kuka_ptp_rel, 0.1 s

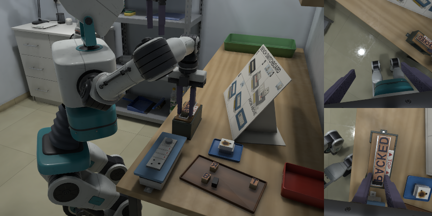R joints -28 130 43 119 -56 80 4, 364 -254 98, 0 0 -100, 72 -70 0, 33. L joints 159 9 -124 70 -23 105 -132, 367 69 340, 0 0 -100, 0 -100 0, 128. Torso joints 195. Base. Camera -47 -1021 595, 33 81 -49, 93 -38 1

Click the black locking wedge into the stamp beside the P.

R: PTP_REL {A1 0.86, A2 0.08, A3 0.37, A4 -0.93, A5 0.97, A6 1.29, A7 -0.67}
